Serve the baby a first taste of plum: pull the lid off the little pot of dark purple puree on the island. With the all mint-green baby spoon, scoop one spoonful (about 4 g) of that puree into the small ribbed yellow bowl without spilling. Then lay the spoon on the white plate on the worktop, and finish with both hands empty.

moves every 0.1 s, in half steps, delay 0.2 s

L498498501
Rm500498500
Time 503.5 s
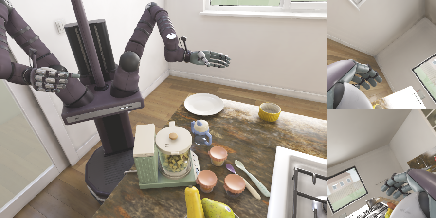C536 R414575406598520505512459410114t515476637i521609641m504609641r487610636l472611618e320529490 L557601474556507417418489444114t515524637i521391641m504391641r487390636l472389618e479561582

Ri498500500m500476498r500488501l500497502
Ri496500500m501443479r501451491l498472508
R497498499i495500500m502435453r502430464l501433494 L499500498
Ri496500500m502458447r503443438l505426459
Rm502484465r502474453l506458441
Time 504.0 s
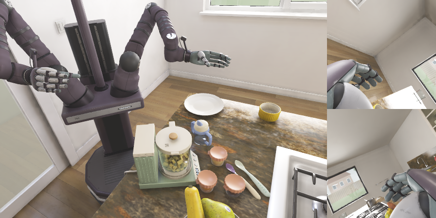C536 R415575406598520504512459410103t515476637i519609641m504578635r488589636l471602623e320528490 L557601474556507417418489444114t515524637i521391641m504391641r487390636l472389618e478561582

Rl504490458
Rm500499495r501499492l502501484
Rr500501494l501501494
Rm500500499r500501495 Lm500502500
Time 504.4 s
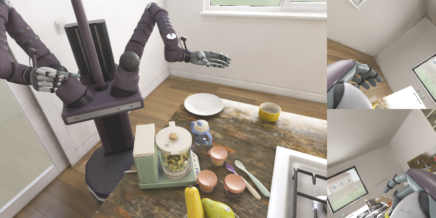C536 R414575406598520504512459410082t515475637i515609641m507535582r491532577l477531569e320529490 L557602474556507417418489444114t515524637i521391641m504391641r487390636l472389618e479561582

Rl500501497 L498498501i498500500m500520499r500512501l500503502
Rl500500499 Li496500500m500552482r501549491l498528508
R498500501 Li495500500m502564459r502570464l501567494
Li496500500m503547445r503557438l505574459
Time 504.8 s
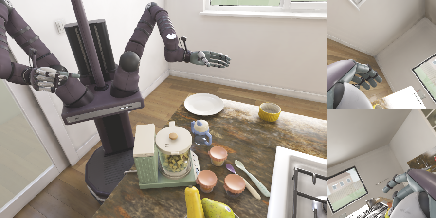C536 R414575406598520504512459410082t515475637i515609641m507535580r491532570l478532563e320529490 L557601474556507417418489444114t515524637i521391641m504397640r487393636l472390619e479561582

Lr502526453l506543439
Lr502505474
Lm500501495r501500491l501497483
Lt500499500i500501500l501499495
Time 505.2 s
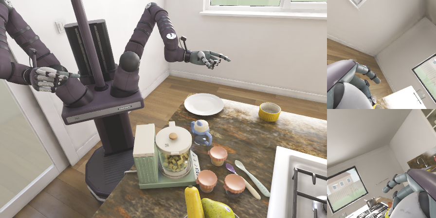C536 R414575406598520505512459410082t515475637i515609641m507535580r491532570l478532563e320529490 L557601474556507417418489444082t515525637i515390641m507464585r490468579l476471581e478561582

L502498490504506500500t500489502i500512500
L510494476513514501500t500486502i500512500
L521490456525526502500t500485502i500512500
L528488438536536504500i500512500
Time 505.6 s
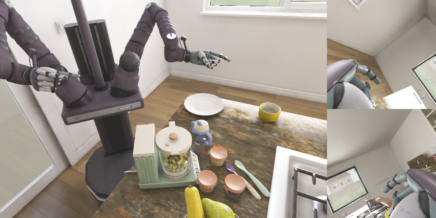C536 R414575406598520504512459410082t515475637i515609641m507535580r491532570l478532563e320529490 L557601474555507417418489444078t515522638i515395641m507465580r491468570l477469563e478561582

L532490421544544505500i500505500
L531494409548548506500i500505500
L527502399549552507500t500500498i500501500
L523508390547554508500t500494501i501514499m500500498r500500498l500499499
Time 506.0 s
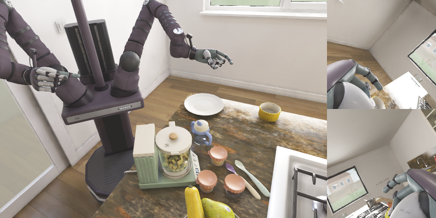C536 R414575406598520504512459410082t515475637i515609641m507535580r491532570l478532563e320529490 L560601465541523412410496457053t515506642i515410641m507465580r491468570l477469562e476552575

L518514388543552510500t500497500i500501500m500499500r500500499l500499500
L512520391539550510500t500487500i500512499m500500498r500500499l500500499
L508528392534548509500t500501499i500494500m500500501r500500501l500500501
L504540383533550510500i500495500
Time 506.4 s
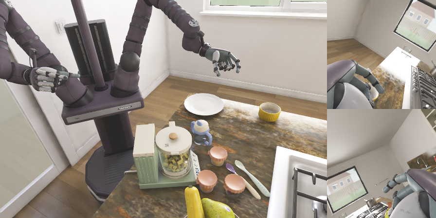C536 R414575406598520504512459410082t515475637i515609641m507535580r491532570l478532563e320529490 L563603448514547413401500484046t515503641i516419640m507465579r491468569l477468562e475535551

L502548371533554510500
L497552360533556510500
L491552352529558507500
L487550347526558504500
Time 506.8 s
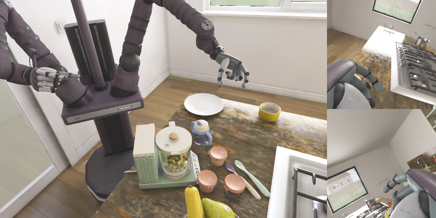C536 R414575406598520504512459410082t515475637i515609641m507535580r491532570l478532563e320529490 L563609430488563423401495512049t515503640i515413640m507465580r491468570l477468563e479531523

L481548343520560502500
L477546343514558498500
L471542341509556496500
L469534341503552492500
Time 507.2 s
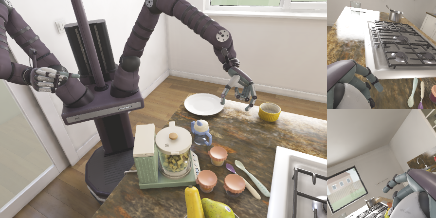C536 R414575406598520504512459410082t515475637i515609641m507535580r491532570l478532563e320529490 L560617410465572440408488538049t515503640i515413640m507465580r491468570l477468563e490539498

L465524341498548490500
L462516340492544486500
L461508343487540484500
L465502363487534484500
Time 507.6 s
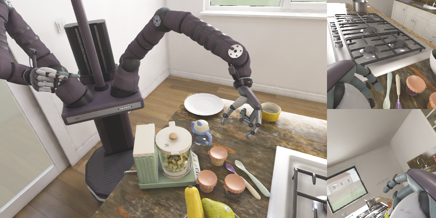C536 R414575406598520504512459410082t515475637i515609641m507535580r491532570l478532563e320529490 L555625382450577460427487567049t515503640i515413640m507465580r491468570l477468563e497554478

L473498390487526486500
L483496434490516491500
L490496467
hold
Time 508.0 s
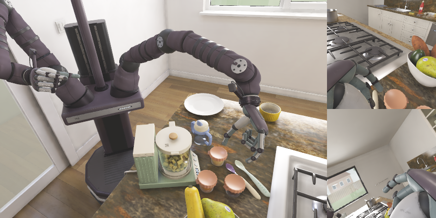C536 R414575406598520504512459410082t515475637i515609641m507535580r491532570l478532563e320529490 L549626359448579467442497581049t515503640i515413640m507465580r491468570l477468563e499571463

hold
hold
hold
hold
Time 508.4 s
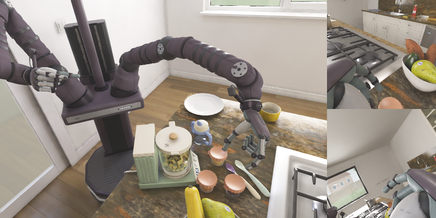C536 R414575406598520504512459410082t515475637i515609641m507535580r491532570l478532563e320529491 L548626354449579466445500583049t515503640i515413640m507465580r491468570l477468563e500575460

hold
L499494503
hold
hold
L496496502
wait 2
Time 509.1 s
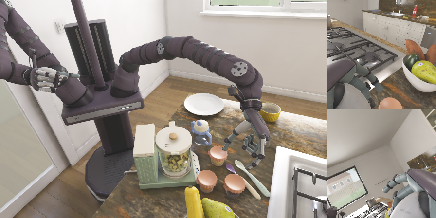C536 R414575406598520505512459410082t515475637i515609641m507535580r491532570l478532563e320529490 L548626354449579466445500583049t515503640i515413640m507465580r491468570l477468563e500575460

hold
L499510494
L501526482
L502546469
L503558462
